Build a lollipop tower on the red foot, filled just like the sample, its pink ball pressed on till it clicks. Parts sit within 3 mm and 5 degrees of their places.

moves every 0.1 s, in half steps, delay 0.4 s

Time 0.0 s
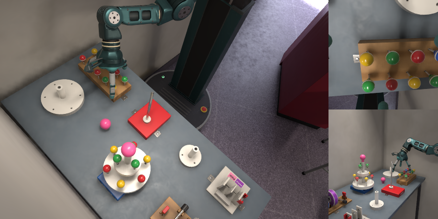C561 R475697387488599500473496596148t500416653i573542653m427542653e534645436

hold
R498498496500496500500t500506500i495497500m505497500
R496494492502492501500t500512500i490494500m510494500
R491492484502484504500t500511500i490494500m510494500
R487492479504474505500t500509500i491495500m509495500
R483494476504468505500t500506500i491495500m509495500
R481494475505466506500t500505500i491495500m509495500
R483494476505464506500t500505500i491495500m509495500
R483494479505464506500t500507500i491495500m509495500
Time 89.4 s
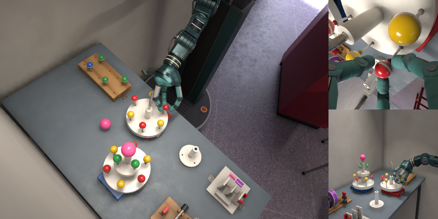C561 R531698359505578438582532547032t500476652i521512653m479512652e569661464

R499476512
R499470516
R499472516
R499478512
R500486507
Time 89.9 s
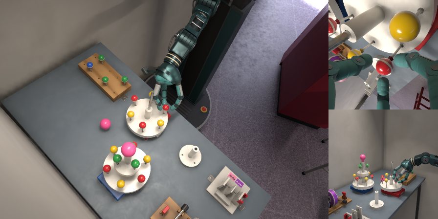C561 R531695361505578438582532547036t500474652i523513653m477513652e570661464

hold
hold
R500500500
hold
R494492501
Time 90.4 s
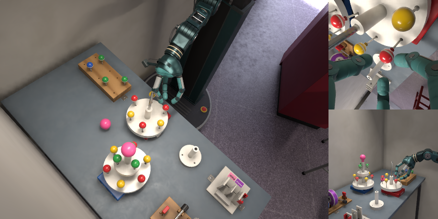C561 R531690363505578438582532547036t500474652i523513653m477513652e571661466

R488482504501502503500
R472474510498506506500
R450470519497508508500
R431476526498514511500
R415490532500520514500
R412504527500522514500
R415518517499522512500
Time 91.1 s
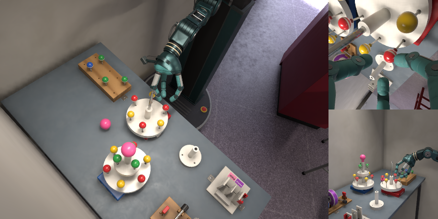C561 R526686365501578437583534545036t500474652i523513653m477513652e572661465

R432524507502520508500
R452524496503514507500
R472524488501508506500
R487522484
R495520482
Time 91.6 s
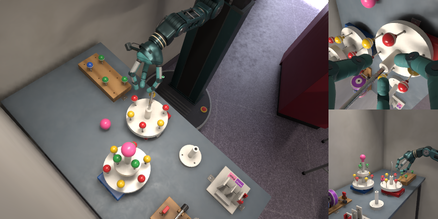C561 R504686371482577438585544529036t500474652i523513653m477513652e571661461

R497520483
R497514486
hold
hold
hold
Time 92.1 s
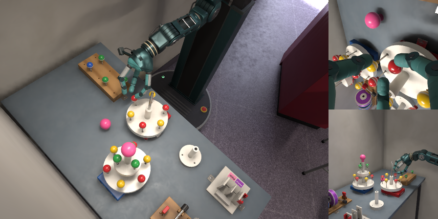C561 R498693368477577440585546525036t500474652i523513653m477513652e568662457

R504502498
R506504495
R506502495
R503500495
hold
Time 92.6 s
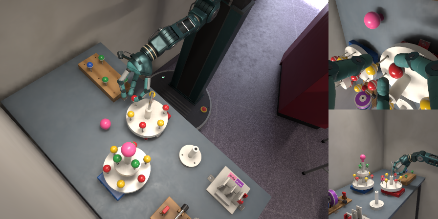C561 R498694366477576440585546525036t500474652i523513653m477513652e568662457

R501500498
R503500499
R504500498
hold
R500500500
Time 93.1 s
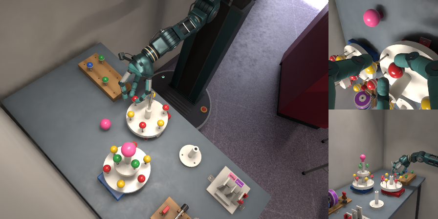C561 R499694365477577440585546525036t500474652i523513653m477513652e567662457

R498496506
R501488513
R503480521
R504474527
R502482518
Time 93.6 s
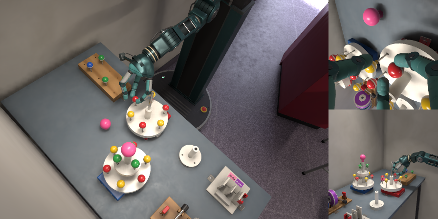C561 R499694365477577440585546525036t500474652i523513653m477513652e568662457

R501494506
hold
hold
hold
R510492500501504498500
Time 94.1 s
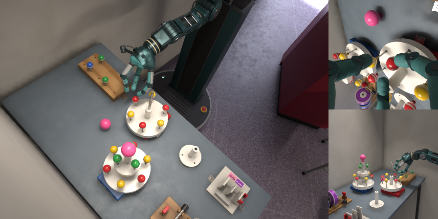C561 R500689370477576440585546525036t500474652i523513653m477513652e570661459

R523486501505510496500
R539490507508518496500
R550500512511524495500
R558510518509530494500
R559514521508532496500
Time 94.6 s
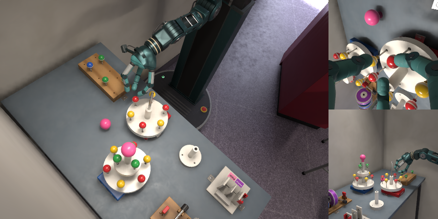C561 R502688370476578442587544523036t500474652i523513653m477513652e570661460

R551506518508532496500
R541498511506528495500
R528496502503520495500
R517502497502512497500
R503514492504506498500
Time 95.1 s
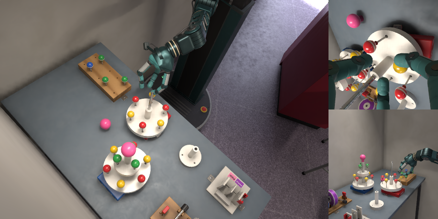C561 R516690375465583456592540502036t500474652i523513653m477513652e567661464

R492522490
R490524490
R491520492
R495512494
hold
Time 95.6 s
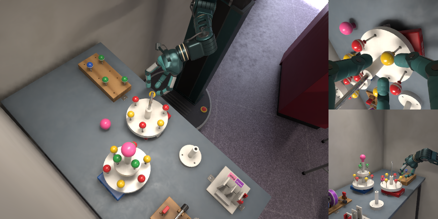C561 R519692374462585463592538493036t500474652i523513653m477513652e565662459

hold
hold
R498500496
R496500492
R497500493
hold
